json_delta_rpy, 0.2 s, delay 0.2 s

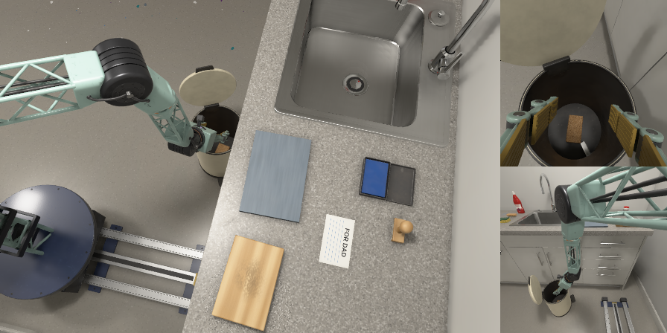R 629 624 399, 10 57 -82, 99 -15 1, 94. Camera 947 -30 1894, -8 33 -94, 97 24 1

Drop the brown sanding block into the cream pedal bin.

{"arm": {"position": {"x": -1.6, "y": -32.5, "z": 31.0}, "rotation": {"roll": 0.8, "pitch": -0.3, "yaw": 0.3}}}
